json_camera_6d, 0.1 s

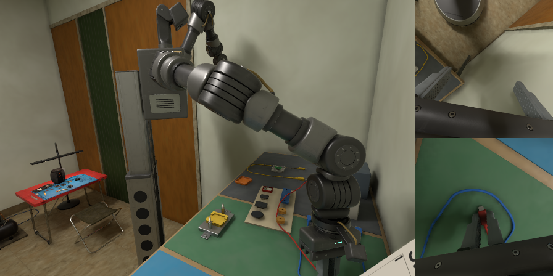R 263 310 454, 6 98 17, -98 9 -16, 12. L 89 -288 1358, 4 97 24, -9 -23 97, 110. Base. Camera 1284, -4 -97 -23
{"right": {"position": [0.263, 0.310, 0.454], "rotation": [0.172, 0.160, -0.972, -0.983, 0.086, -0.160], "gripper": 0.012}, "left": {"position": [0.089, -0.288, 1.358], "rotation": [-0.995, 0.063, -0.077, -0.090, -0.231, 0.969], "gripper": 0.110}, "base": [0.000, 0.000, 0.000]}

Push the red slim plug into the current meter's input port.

{"right": {"position": [0.263, 0.308, 0.454], "rotation": [0.172, 0.159, -0.972, -0.983, 0.086, -0.160], "gripper": 0.000}, "left": {"position": [0.089, -0.288, 1.358], "rotation": [-0.995, 0.063, -0.077, -0.090, -0.230, 0.969], "gripper": 0.110}, "base": [0.000, 0.000, 0.000]}
